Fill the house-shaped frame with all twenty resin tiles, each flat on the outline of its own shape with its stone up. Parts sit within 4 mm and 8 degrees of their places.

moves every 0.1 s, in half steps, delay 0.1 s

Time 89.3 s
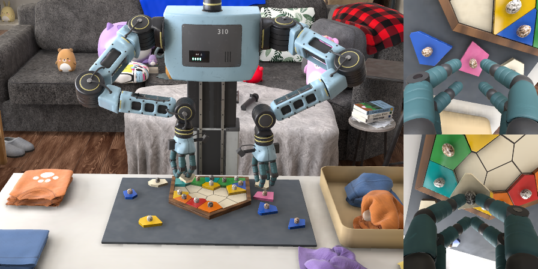C523 R484718689494600497540500408009t519487630i519513630m481506628r481494628e411648696 L551719680506600501475500597024t519520631i519480631m481481631r481520631e613628691

R518520511499528498500 L523516514
R506510507
hold
hold
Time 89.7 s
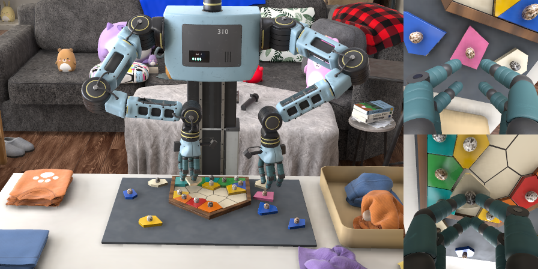C523 R488721690494600498523499403009t519487630i519513630m481506628r481494628e416653697 L556722682506600502474500597024t519520631i519480631m481481631r481520631e617628695

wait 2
R499500502500502500500
L496500501
R496500501
hold
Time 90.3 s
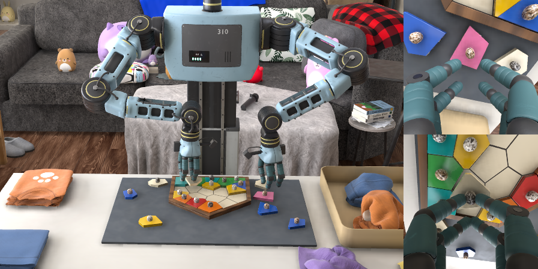C523 R488721690494600498523499403009t519487630i519513630m481506628r481494628e416653697 L555722682507600502474500597024t519520631i519480631m481481631r481520631e616628694

hold
hold
R501512502500496500500 L498512501500498500500
R501524502498494501500 L499526498e489508491
R501532502 L499536498e486510487
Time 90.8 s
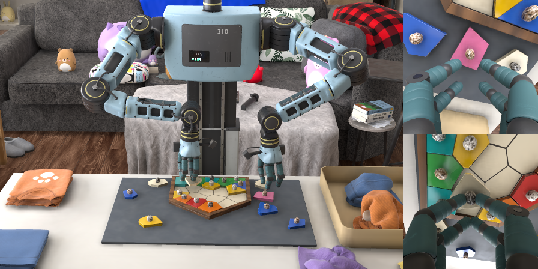C523 R487722690494600498523499403009t519487630i519513630m481506628r481494628e415653697 L555722682507600502474500596024t519520631i519480631m481481631r481520631e616629694

R501530504 L500534500
R502522506 L499526502
R501514510 L499516502
hold
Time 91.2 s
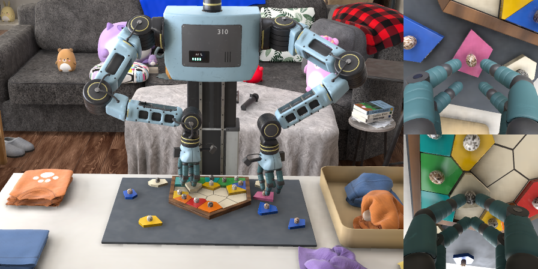C523 R488727690494600497525499403009t519487630i519513630m481506628r481494628e417655698 L555728682507600502473499596024t519520631i519480631m481481631r481520631e614631692

hold
hold
hold
R501500502t500504498i500492497m500495498r500505498 L499500502t500495500i500505500m500504500r500495500
Rt500499500i500500499m500499500r500499500 L499502502
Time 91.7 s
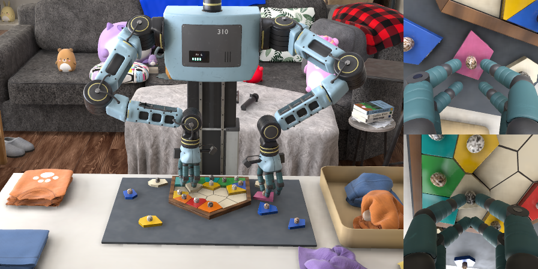C523 R488728691494600497525499403009t519487630i519513630m481506628r481494628e417655698 L555729682507600502473500596024t519520631i519480631m481481631r481520631e613631692

Rt500498500i500502500m500502500r500498500 Lt500495500m500504500r500495500
Rt500496500i500504500m500504500r500496500 Lt500495500i500505500m500504500r500495500
Rt500494500i500506500m500509500r500492500 Lt500496500i500505500m500504500r500496500
R498496501m500510501r500491501 Lt500499500i500501500m500501500r500499500
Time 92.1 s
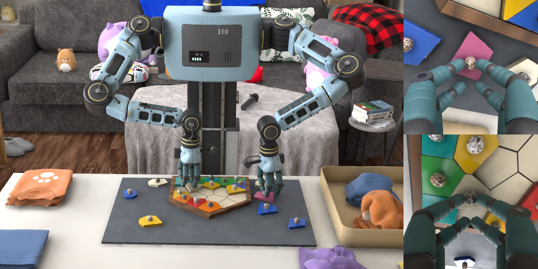C523 R488728691494600497525499403016t519484630i519516631m481508629r481491629e417655698 L555730682507600502473500596012t519514631i519485631m481485631r481514631e613631692

R498478501m500509502r500492502e495486491 Lt500496498i500507497m500506498r500494497
R496458501t500499501m500506502r500494502 L500496500t500492496i500513494m500511495r500489495
R489452505500498500500m500504501 L501478502t500490495i500516492m500514493r500486493
R474458512500496500500 L496456501500498500500i500515493m500510495r500490495
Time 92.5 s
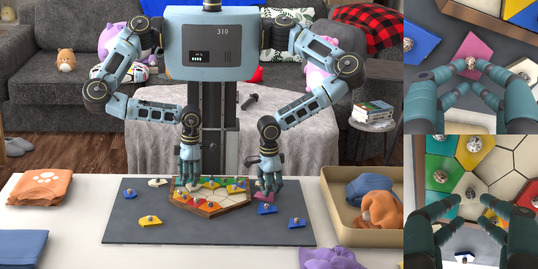C523 R487724691494600497525499403024t519480631i519520631m481518631r481482631e416654697 L555729682507600502473500596009t519512631i519487631m481493628r481506628e613631692

R448474522500492500500 L480438497500484500500t500490496i500515493m500508496r500492496
R426486530502490501500r500499500 L457434490498468501500i500515494m500508497
R408496535502488501500 L421446479499440498500
R399500538502488501500 L390462468499416498500
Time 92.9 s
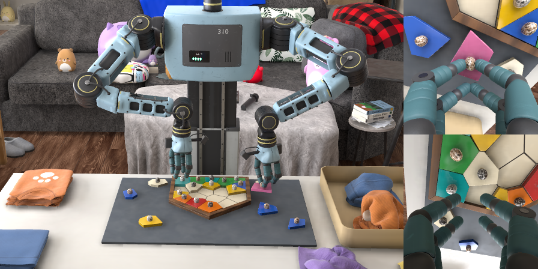C523 R479719695494600497529499404024t519480631i519520631m481520631r481480631e409650700 L551720680506600502462500593009t519512630i519487630m481494628r481505628e614628692

R399502538501488502500 L368488462500398500500
R404504536501488502500 L363506461498396501500
R424512531501490502500 L382520468498410501500
R447518524501492502500 L412524478498432501500
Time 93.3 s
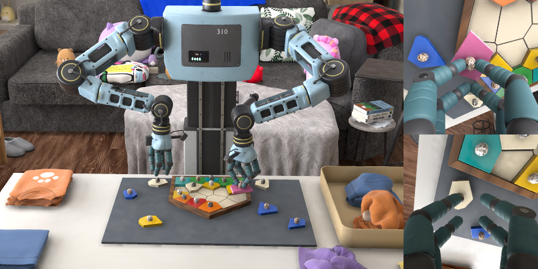C523 R462720700494600497536500407024t519480631i519520631m481520631r481480631e395642711 L530718674505600506419501558009t519512630i519487630m481494628r481505628e600634683

R471516515 L449518488499460502500
R490510507501498502500
hold
hold
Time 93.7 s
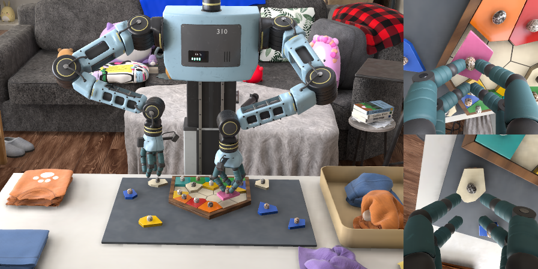C523 R457722703494600497539500408024t519480631i519520631m481520631r481480631e390639716 L521721672503600507407501538009t519512630i519487630m481494628r481505628e590639680

hold
hold
L501500502
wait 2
R502498501
hold
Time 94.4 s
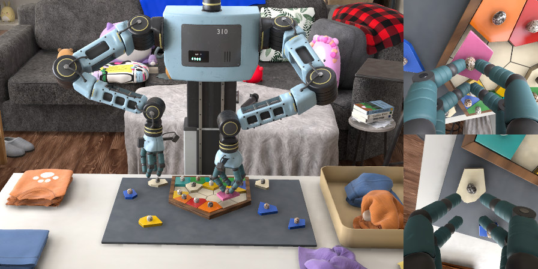C523 R457722703493600498539500408024t519480631i519520631m481520631r481480631e391640716 L521721671503600506407500538009t519512630i519487630m481494628r481505628e590639680

hold
R502512501 L502508499499500498500
R502526501e507506490 L501518496499500496500
R502534501 L501522496
R502532501 L499522498
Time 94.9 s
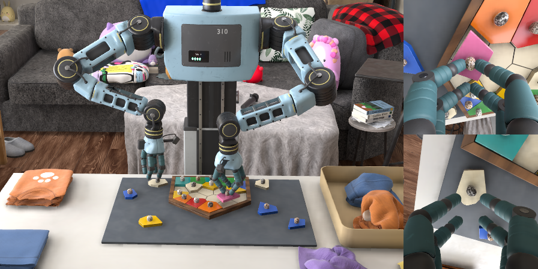C523 R457725703493600498539500408024t519480631i519520631m481520631r481480631e391640716 L521723671504600506407502538009t519512630i519487630m481494628r481505628e589640680

R501524502 L500520500
R502516501 L502520501
L502516499
L499512496t500491497i500516493
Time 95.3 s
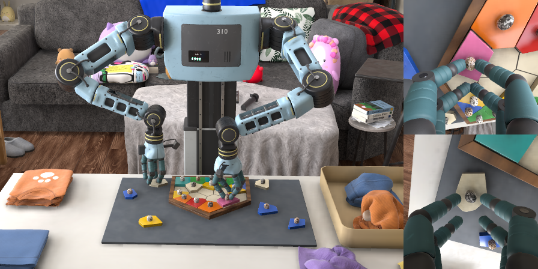C523 R457729702493600498539500408024t519480631i519520631m481520631r481480631e392642715 L521726671505600506407502538009t519512630i519487630m481494628r481505628e588642680

L499508496
hold
hold
hold
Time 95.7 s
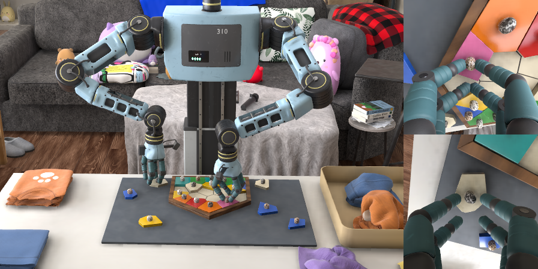C523 R457729702493600498539500408024t519480631i519520631m481520631r481480631e393642714 L521728670504600506407502538009t519512630i519487630m481494628r481505628e587642680

hold
hold
L502500501
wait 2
R501500502t500506499i500491500m500496500r500505500 L502500501t500495498i500508497m500504498r500496498
R501502502 Lt500499500i500499500m500499500r500499500
Rt500505500i500496500m500496500 Lt500502500i500498500m500498500r500502500
Rt500504500i500496500m500496500r500505500 Lt500504500i500496500m500496500r500504500
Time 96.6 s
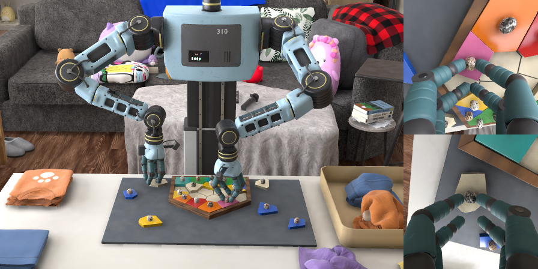C523 R457729702493600498539500408013t519484631i519514631m481517631r481484631e393642714 L521728670504600506407502538011t519513631i519486631m481492628r481506628e587642680

Rt500499500i500501500m500496500r500505500 Lt500507500i500494500m500493501r500508501
Rm500496500 L502496501t500507500i500495500m500491502r500510502
Rt500504498i500495498m500496498r500504498 L502478501t500507500i500497500m500492502r500509502
R501496502t500509497i500488496m500491496r500509496 L502458501m500494501r500507502
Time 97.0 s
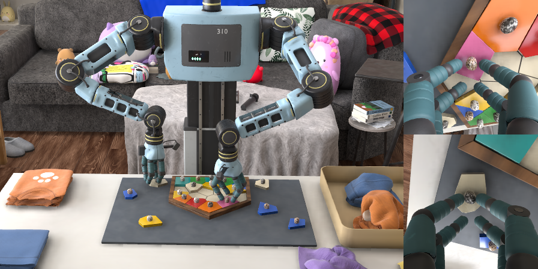C523 R457730702493600498539500408014t519484631i519514631m481513631r481489631e393642715 L521728670504600506407502538023t519520631i519480631m481485630r481514629e587642680

R501478502t500512496i500483493m500487494r500513493 L509450502t500500501m500496501
R502456501 L518454499500498500500
R515440494500506500500r500508496 L538472495500496500500t500498500
R530436483500516500500r500507497 L556486492501496502500
